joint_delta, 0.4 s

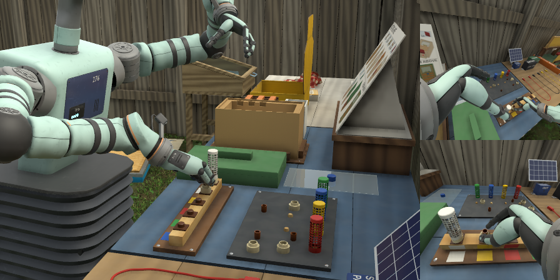R joints 73 74 -72 133 44 -61 146, 501 -117 912, 18 64 -75, 96 -28 0, 9, tips 13 24 105, 13 55 105, 5 37 61. L joints 86 71 -31 116 116 -80 113, 481 87 1185, -9 -78 -62, -99 2 13, 81, tips 13 10 103, 18 -89 104, 3 -89 105. Torso joints 186. Base. Camera 926 -1178 1351, -35 89 -29, 93 36 0

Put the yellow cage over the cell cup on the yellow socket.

R537509510464562519459512t500492500i500508500m500500501 L500500500499500500500500 B500500500
